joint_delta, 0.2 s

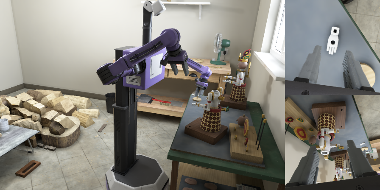R joints 110 86 105 113 86 118 97, 403 -308 468, 17 49 -86, -98 17 -10, 50. L joints 121 100 38 108 -60 -93 89, 337 450 94, -15 -22 -97, -80 60 -1, 39. Torso joints 769. Base. Camera 740 -1403 750, -42 84 -34, 89 46 3

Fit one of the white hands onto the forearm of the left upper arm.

L495492486498486524494500 B500500500
